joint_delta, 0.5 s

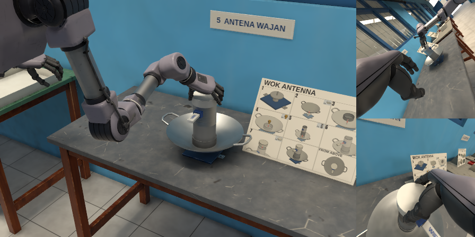R joints 3 10 101 -17 -65 72, 531 -385 1030, 39 16 -90, 50 -86 7, 92, tips 15 -3 125, 26 103 125, 5 104 126, -15 98 122, -38 96 106. L joints -24 32 134 76 -51 -62, 356 172 1070, 39 -38 -84, -27 82 -50, 49, tips 15 -15 124, 23 -79 125, 5 -79 125, -14 -79 122, -35 -80 109. Torso joints 634. Base. Camera -650 -859 1642, 78 39 -49, 43 -90 -2

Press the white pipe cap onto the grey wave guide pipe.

R501500499502496498504t500495500i500501499m500502500r500505500l499504498 L499501500500501500501t500500500r500500500l500500500 B500500500
